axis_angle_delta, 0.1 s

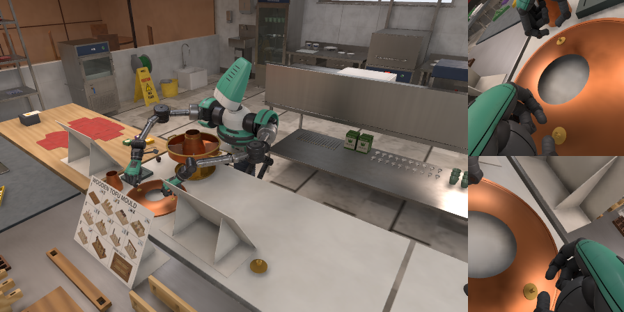R 694 -231 49, 5 2 -100, 90 42 6, 8, tips 18 30 106, 18 63 108, 6 43 74, -10 41 66, -21 40 59. L 661 -19 41, 3 -3 -100, -57 82 -5, 8, tips 17 -31 106, 18 -63 108, 7 -44 74, -10 -41 65, -21 -39 59. Base. Camera 1560 948 981, -73 -48 -48, -54 84 0

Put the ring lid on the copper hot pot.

right position: 0.0 0.0 0.1; rotation: 0.20 -0.48 -0.85 0.1; thumb: 0.0 0.0 0.0; index: 0.0 0.0 0.0; middle: 0.0 0.0 -0.1; ring: 0.0 0.0 0.0; little: 0.0 -0.1 0.1
left position: 0.0 0.0 0.0; rotation: 0.35 -0.34 -0.87 0.1; gripper: 0.8; thumb: 0.0 0.0 0.0; index: 0.0 0.1 0.0; middle: 0.0 0.0 0.1; ring: 0.0 0.0 0.0; little: 0.0 0.0 0.0
base: 0.0 0.0 0.0
